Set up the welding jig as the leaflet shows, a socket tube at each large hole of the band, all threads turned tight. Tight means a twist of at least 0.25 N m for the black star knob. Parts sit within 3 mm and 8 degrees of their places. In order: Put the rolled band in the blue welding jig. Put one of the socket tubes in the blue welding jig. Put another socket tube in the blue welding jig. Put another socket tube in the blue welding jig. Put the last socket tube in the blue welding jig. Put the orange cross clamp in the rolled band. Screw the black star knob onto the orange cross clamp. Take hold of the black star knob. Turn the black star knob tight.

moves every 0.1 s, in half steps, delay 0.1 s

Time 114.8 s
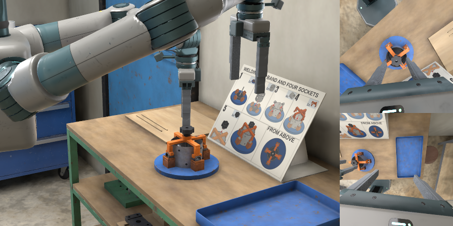C519 R554599603500600500536500407128e502546535 L515646671500600500497500600070e460578736

L403438496e468456533
L387450496e462460540
L380460495e463466537
L386468494e468472533
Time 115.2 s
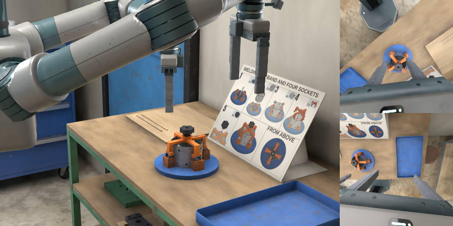C519 R553599603500600500536500407128e502546535 L500636670501600500497500600070e455570741

L405476496
L430482496
L459488499
L479494499
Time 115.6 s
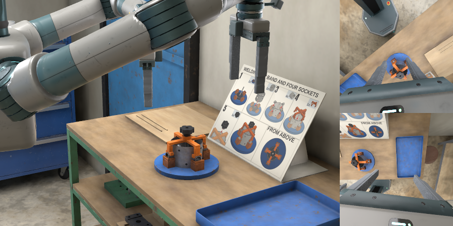C519 R553599603500600500536500407128e502546536 L486632669501600500497500600070e449565746

hold
hold
hold
hold
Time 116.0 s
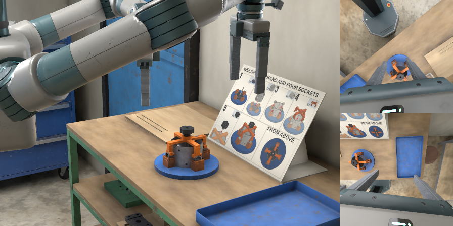C519 R554599603500600500536500407128e503546536 L484632669500600500497500600070e449565746

hold
hold
hold
hold
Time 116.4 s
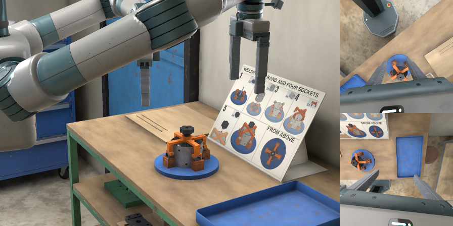C519 R553599603500600500536500407128e502546536 L484632669500600500497500600070e449565746

hold
hold
hold
hold
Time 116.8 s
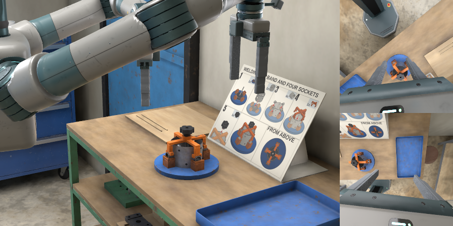C519 R553599603500600500536500407128e502546536 L484632669500600500497500600070e449565746

done
